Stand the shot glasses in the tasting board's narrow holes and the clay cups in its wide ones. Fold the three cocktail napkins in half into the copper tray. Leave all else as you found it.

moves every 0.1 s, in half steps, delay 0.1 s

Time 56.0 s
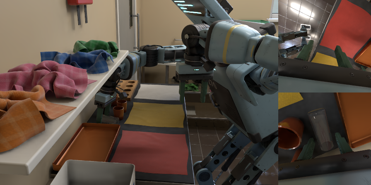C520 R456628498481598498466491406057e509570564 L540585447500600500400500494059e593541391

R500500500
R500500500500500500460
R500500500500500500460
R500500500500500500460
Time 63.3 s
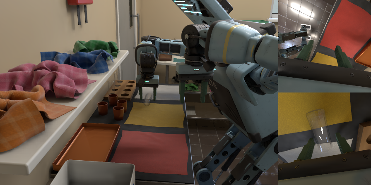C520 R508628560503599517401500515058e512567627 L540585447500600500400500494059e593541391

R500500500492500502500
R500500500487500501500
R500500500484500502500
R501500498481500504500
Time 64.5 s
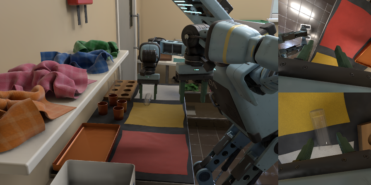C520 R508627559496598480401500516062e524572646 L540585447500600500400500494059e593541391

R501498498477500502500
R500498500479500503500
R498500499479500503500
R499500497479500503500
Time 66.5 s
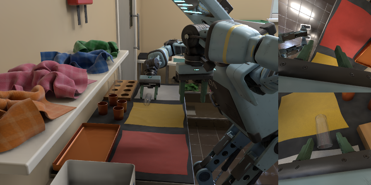C520 R509626559487564424401500517062e552579667 L540585447500600500400500494059e593541391

R500500500500500500460
R500500500500500500460
R500500500500500500460
R500500500500500500490
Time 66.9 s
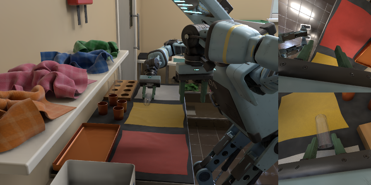C520 R509626559487564424401500517038e552579667 L540585447500600500400500494059e593541391

R500500500500500500490
R500500500500500500490
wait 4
R500494500502498501500
R499488502503496502500
R501476503507494504500
R500464504510492506500
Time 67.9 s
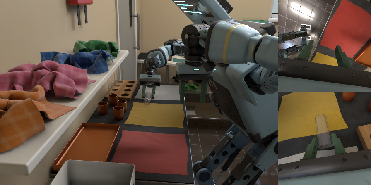C520 R509625559488566426401499515038e552578667 L540585447500600500400500494059e593541391

R501452506512490510500
R498446506514486511500e487476494
R496454509516484513500
R495466511516484513500
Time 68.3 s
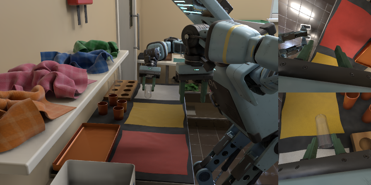C520 R509616560489571431401491507038e550575666 L540585447500600500400500494059e593541391

R492480512517486511500
R491490513518486512500
R491494513517484514500
R491492513516484513500
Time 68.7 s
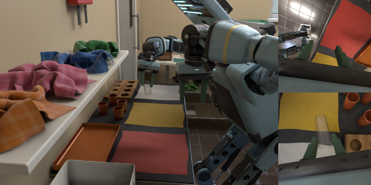C520 R507610563489580441402481492038e547572665 L540585447500600500400500494059e593541391

R490492515516486513500
R490494515516486513500
R491494513516484513500
R491494513517484514500
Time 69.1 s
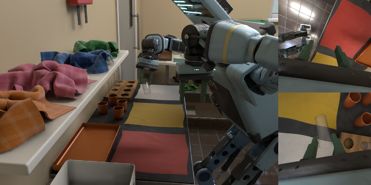C520 R505609567488585449406474478038e545571663 L540585447500600500400500494059e593541391

R489492514518486512500
R489492514517486511500
R490492515516486513500
R490492515516486513500
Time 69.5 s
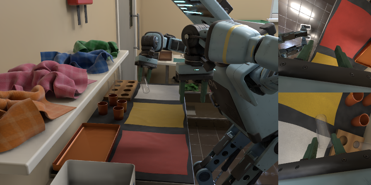C520 R502607570485590460412469463038e542569661 L540585447500600500400500494059e593541391

R490492515516484513500
R489494514517484514500
R489494514518486512500
R490492515517486511500
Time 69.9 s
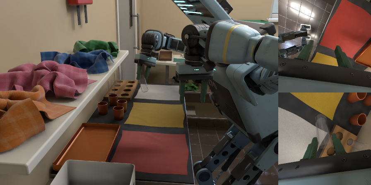C520 R500606573480593469421466449038e540568660 L540585447500600500400500494059e593541391

R490490515516484513500
R490492515516484513500
R489492514516486513500
R489492514517486514500e494486494
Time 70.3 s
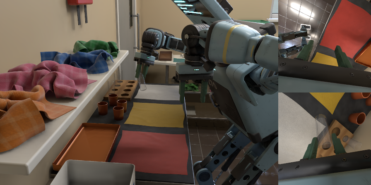C520 R498604577475594479431467436038e538567659 L540585447500600500400500494059e593541391

R489490514518486512500
R489490514517486511500
R486494515516484513500
R481494514516484513500
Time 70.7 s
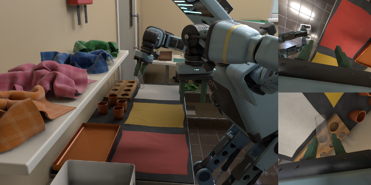C520 R495602580468594488442470425038e537564658 L540585447500600500400500494059e593541391

R479494515516486513500
R474494514517486514500
R470496514517486514500
R468496513517486511500
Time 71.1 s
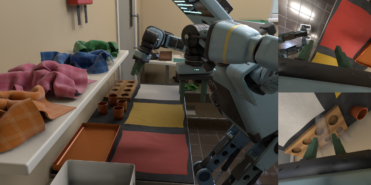C520 R490601583459591496454475415038e536564657 L540585447500600500400500494059e593541391

R470496514517484511500
R470496514517484514500
R468496513517486514500
R468496513516486513500
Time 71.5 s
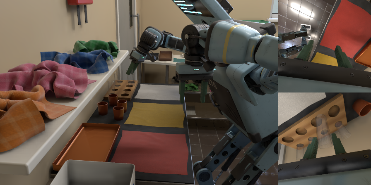C520 R483600586451587502466483407038e535564656 L540585447500600500400500494059e593541391

R468496513516484513500
R467496514516484513500
R462498514516486513500
R457502515516488513500
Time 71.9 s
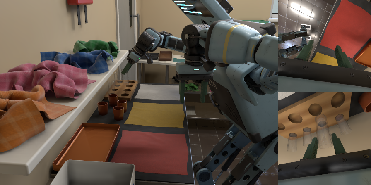C520 R475600589443582506479493403038e535565656 L540585447500600500400500494059e593541391

R447508511511492509500e493502496
R441514510505496503500e490502494
R454520509e489506491
R471522505e495504497
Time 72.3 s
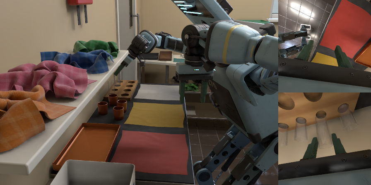C520 R464602592439579509484499401038e533565655 L540585447500600500400500494059e593541391

R487520501e498504499
R497514501
R500508500
hold
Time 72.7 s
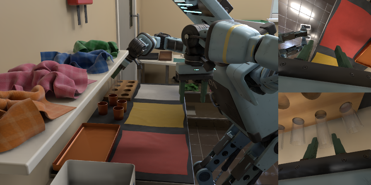C520 R461606592439578509484499401038e532566654 L540585447500600500400500494059e593540391

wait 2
R501500498
R502502497
R502504497
R501506498
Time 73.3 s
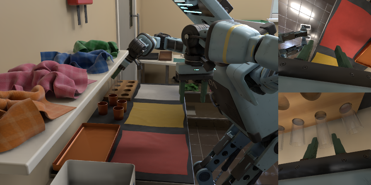C520 R461607592439579509484499401038e532567654 L540585447500600500400500494059e593540391

R500506500
R500506500
R500508500
R500512500
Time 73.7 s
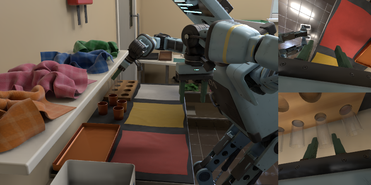C520 R461608592439579509484499401038e532567654 L540585447500600500400500494059e593540391

R500512500
R502510501
R500508500
R500506500
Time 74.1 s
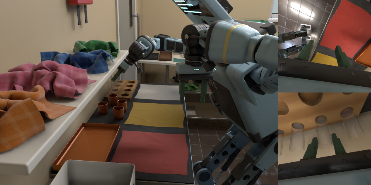C520 R461611592439579509484499401038e532568654 L540585447500600500400500494059e593540391

hold
R500500500
hold
hold
R500500500500500500520
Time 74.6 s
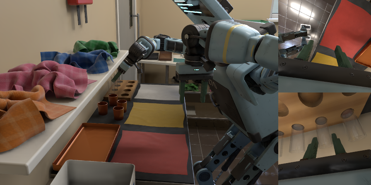C520 R461612592439579509484499401038e532569654 L540585447500600500400500494059e593540391

hold
hold
hold
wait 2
R504496498
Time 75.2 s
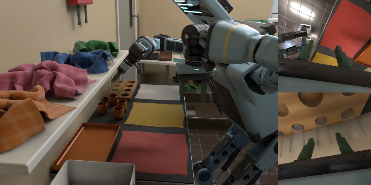C520 R461612592439579509484499401058e532569654 L540585447500600500400500494059e593540391

R508490498
R517478499
R525468497
R535458494
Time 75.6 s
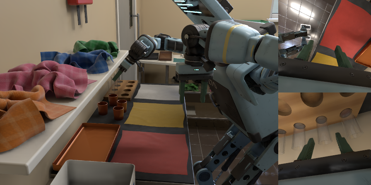C520 R464608591439578509484499401058e533568654 L540585447500600500400500494059e593540391

R540452490500498500500
R539458473499496497500
R532472454500494493505
R518490438501492491500
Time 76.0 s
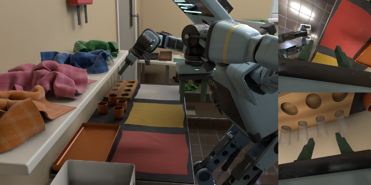C520 R472599588439579508486498401058e533564655 L540585447500600500400500494059e593540391

R509504430501492491505e454484454
R507510426500490488500e457486453
R507510426500490488504
R506512428499492490500
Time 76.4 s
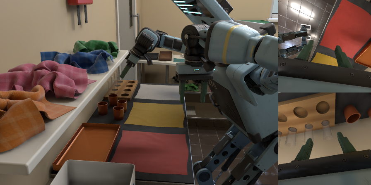C520 R475599571445584503493500400070e524561645 L540585447500600500400500494059e593541391

R501516429500492493504
R491520432500494496500
R483522437499496497500
R481520448
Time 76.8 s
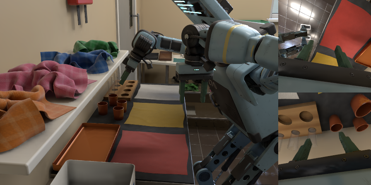C520 R474603556450586501498500400074e515561632 L540585447500600500400500494059e593541391

R483518460500500500503
R488512474
R494506484
hold
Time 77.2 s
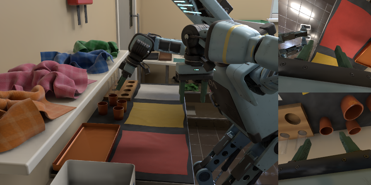C520 R471606548450587501498500400077e511563623 L540585447500600500400500494059e593541391

hold
hold
hold
R498504499
R497506498
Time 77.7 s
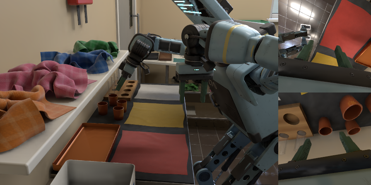C520 R470607548450586501498500400077e510563623 L540585447500600500400500494059e593541391

R496512500
R494518498
R489524498
R485528497
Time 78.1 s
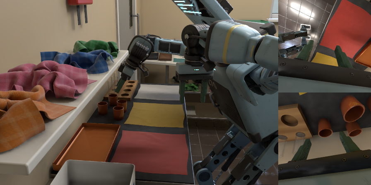C520 R469610547450587501498500400077e510564622 L540585447500600500400500494059e593541391

R484530499498500499500
R483530501
R483530501
R484530499e498508496
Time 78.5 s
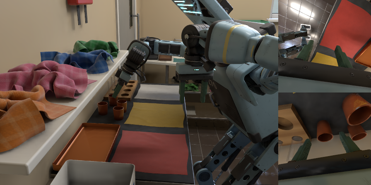C520 R465617547450587501498500400077e510568622 L540585447500600500400500494059e593541391

R484526499
R488518500
R493512500
R496506500
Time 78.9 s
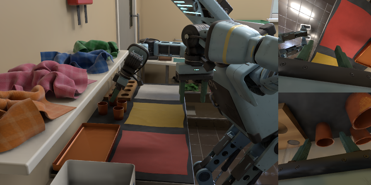C520 R463622547450587501498500400077e509570621 L540585447500600500400500494059e593541391

R498502499
hold
hold
R500500500499500502492
hold
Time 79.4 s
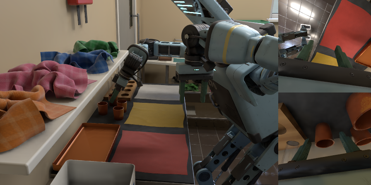C520 R462622547450587501498500400077e509570621 L540585447500600500400500494059e593541391

R499500502500500500492
hold
R500500500500500500492
hold
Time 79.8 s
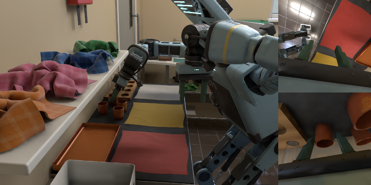C520 R462622547450587500498499400062e509570621 L540585447500600500400500494059e593541391

R500500500500500500492
hold
R500500500500500500492
hold
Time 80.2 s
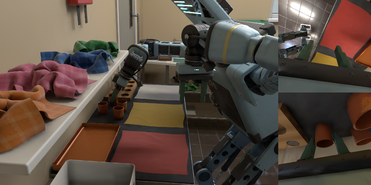C520 R462622547450587500498499400047e509570621 L540585447500600500400500494059e593541391

R500500500500500500492
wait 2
R500494500
R500486500
R500472500
R503460502
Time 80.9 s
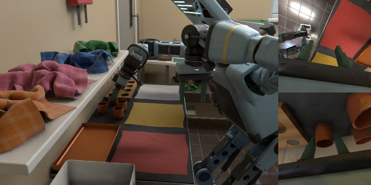C520 R462621547450587500498499400047e509570621 L540585447500600500400500494059e593541391

R511450509500502500500
R518446521500506500500
R529464536503510499500
R542486549503514499500
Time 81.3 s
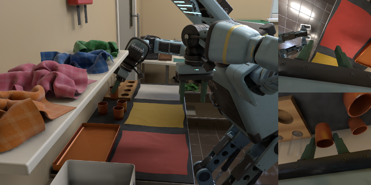C520 R464611550450586501496499400047e510565623 L540585447500600500400500494059e593541391

R544500557500514500500
R539502561500512500500
R530502564501508498500
R521500568501506498500
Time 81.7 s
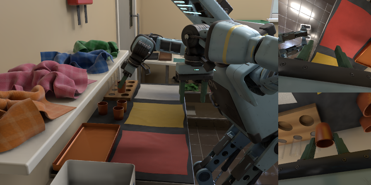C520 R473609561450586507487500401047e515564633 L540585447500600500400500494059e593541391

R512500570
R509502570e546502558
R508502572e552498560
R507500571
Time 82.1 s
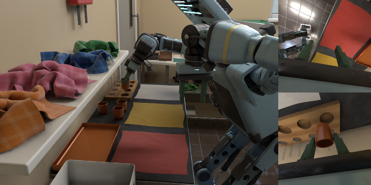C520 R477609577451587508484500401047e524565646 L540585447500600500400500494059e593541391

R507500571
R507500571
R509502570
R508500572
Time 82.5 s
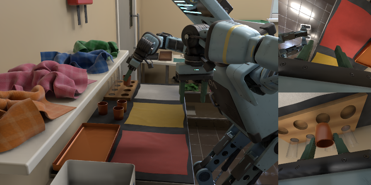C520 R479609592451587508484500401047e537566658 L540585447500600500400500494059e593541391

R507500571
R507500571
R508502572
R508502572
